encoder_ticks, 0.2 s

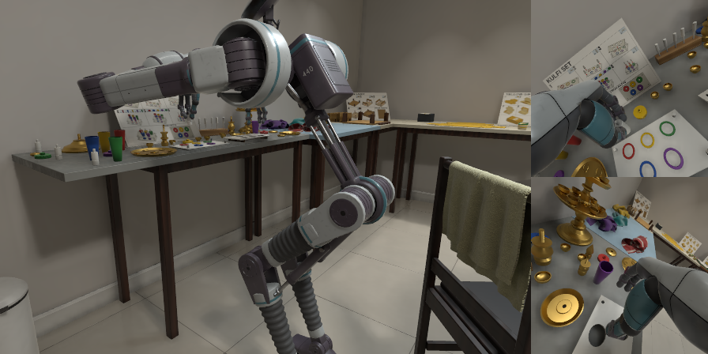R joints 142 71 -111 116 66 -111 131, 632 -494 913, 0 -2 -100, -2 -100 2, 82, tips 21 7 153, 34 108 155, 9 110 155. L joints 113 26 -71 122 49 -103 79, 656 -58 962, 2 0 -100, -100 6 -2, 9, tips 22 -43 152, 34 -73 155, 9 -72 154. Torso joints 326. Base. Camera -550 932 1047, 60 -77 -24, -79 -61 0
3662,2858,788,3373,2795,787,3540,82,21,7,153,34,108,155,9,110,155,3330,2349,1237,3436,2605,871,2949,9,22,-43,152,34,-73,155,9,-72,154,326,0,0,2048

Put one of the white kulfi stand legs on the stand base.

3666,2860,791,3375,2796,785,3538,82,21,7,153,34,109,155,9,110,154,3373,2275,1190,3387,2611,878,2997,0,24,-63,145,32,-61,150,8,-63,149,323,0,0,2048
